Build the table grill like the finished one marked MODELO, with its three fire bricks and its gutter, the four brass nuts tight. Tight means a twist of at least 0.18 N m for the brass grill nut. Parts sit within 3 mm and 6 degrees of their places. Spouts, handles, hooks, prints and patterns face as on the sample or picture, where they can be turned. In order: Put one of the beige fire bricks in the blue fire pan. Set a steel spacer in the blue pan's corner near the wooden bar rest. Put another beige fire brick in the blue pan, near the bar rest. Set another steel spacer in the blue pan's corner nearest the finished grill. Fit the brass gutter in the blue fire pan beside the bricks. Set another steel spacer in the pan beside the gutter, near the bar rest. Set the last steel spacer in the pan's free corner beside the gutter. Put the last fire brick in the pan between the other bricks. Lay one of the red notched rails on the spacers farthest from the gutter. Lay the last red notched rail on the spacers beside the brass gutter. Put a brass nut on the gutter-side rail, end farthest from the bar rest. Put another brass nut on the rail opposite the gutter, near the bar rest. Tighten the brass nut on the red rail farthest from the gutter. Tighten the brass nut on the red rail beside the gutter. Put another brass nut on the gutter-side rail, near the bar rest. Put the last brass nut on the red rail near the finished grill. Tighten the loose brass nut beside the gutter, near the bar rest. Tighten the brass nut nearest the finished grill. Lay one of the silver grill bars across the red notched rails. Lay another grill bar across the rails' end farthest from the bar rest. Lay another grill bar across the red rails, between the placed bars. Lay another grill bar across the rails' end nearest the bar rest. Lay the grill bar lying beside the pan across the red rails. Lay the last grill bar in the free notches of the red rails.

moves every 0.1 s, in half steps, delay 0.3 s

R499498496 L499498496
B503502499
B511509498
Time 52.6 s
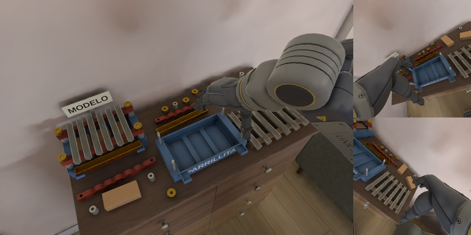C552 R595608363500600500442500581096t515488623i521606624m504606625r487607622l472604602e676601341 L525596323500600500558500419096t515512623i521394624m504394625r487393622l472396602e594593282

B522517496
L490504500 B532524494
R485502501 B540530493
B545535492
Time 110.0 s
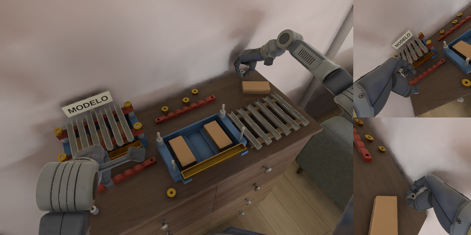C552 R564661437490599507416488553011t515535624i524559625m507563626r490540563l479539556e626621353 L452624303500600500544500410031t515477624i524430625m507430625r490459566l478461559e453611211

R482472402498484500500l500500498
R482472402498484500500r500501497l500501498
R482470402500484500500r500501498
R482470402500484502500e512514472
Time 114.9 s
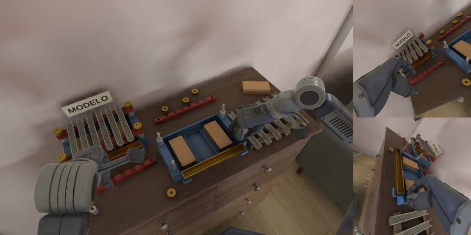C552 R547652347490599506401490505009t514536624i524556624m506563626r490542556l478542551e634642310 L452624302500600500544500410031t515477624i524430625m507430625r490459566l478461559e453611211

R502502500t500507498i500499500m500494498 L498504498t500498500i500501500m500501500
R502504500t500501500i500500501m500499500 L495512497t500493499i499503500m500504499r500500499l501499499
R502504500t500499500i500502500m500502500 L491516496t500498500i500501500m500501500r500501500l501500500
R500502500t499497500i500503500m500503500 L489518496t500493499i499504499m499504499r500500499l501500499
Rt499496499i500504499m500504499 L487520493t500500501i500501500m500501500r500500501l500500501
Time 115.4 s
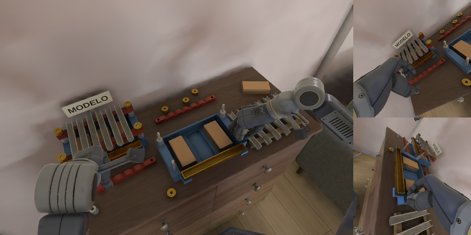C552 R547652347490599506401490505009t515535624i524556624m506563626r490542556l478542551e634642310 L452625302500600500544500410031t515476624i524430625m507430625r490459566l478461559e453612211

R500498500t500491500i500509500m500507500r500499502l500499501 L487522493t500496499i500503499m500502499r500500499l500499500
Rt500481499i500519500m500514499r500497503l501497503 L485524493t500502501i500500501m500500501r500500501l500500501
R502492498t500479500i500522501m500518500r500498506l501498505 L486524491
R506476510500508500500t500485500m500512500r500499504 L486522491
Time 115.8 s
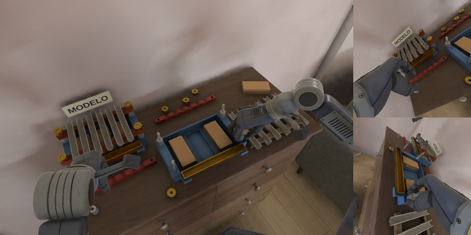C552 R547653347490599506401490505015t515532624i524559625m506566626r490542556l478542551e634642310 L449629301500600500544500410022t515471624i523434625m506434625r490460566l479461559e456615209

R511464523500516500500r500500503 L487524493
R518476539498524500500r500500502l500501503 L485524495
R521496554498532498500i500501500m501500500r500500502 L485524493
R524506558498536498500r500500502l500500503 L487522493
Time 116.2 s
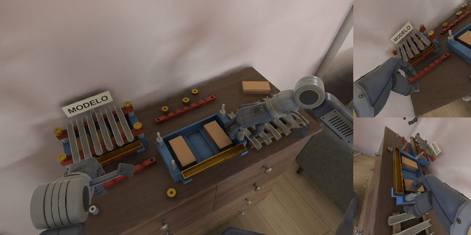C552 R547651348490599506401490508055t515512624i524581625m506583625r490540561l479539555e633642311 L445634300500600500544500410023t515472625i523434626m506434626r490460566l479461560e461618206

R525506556498538498500r500500502 L485522493e512504490
R526506559498538498500r500500502 L485524493e512504492
R524508558498538500500r500500502 L486524491e512508492
R524508558498538500500 L485524493e511508494
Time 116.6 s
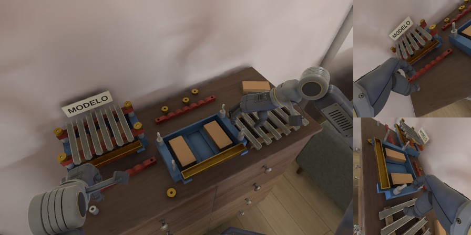C552 R551648359493600507405491530058t515510624i524583625m506583625r490540564l478540558e632642313 L442640299500600500544500410024t515473625i523434626m506434626r490460567l479461560e464621205

R522508558498536498500 L487522493
R524508558498536498500 L487522493
R525508556500538498500 L485524493
R525506556500538500500 L485524493
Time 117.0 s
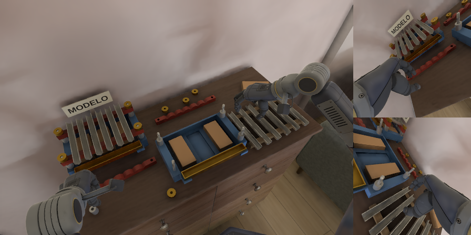C552 R557650372496600506418493557058t515510624i524583625m507583625r490540566l478539559e630643315 L438646297500600500544500410024t515473625i523434626m506434626r490460567l479461560e467622203

R524506558498536500500 L487524493
R526508559498536500500 L487522493
R524508558498538500500 L487522493
R524506558498538500500 L489520494
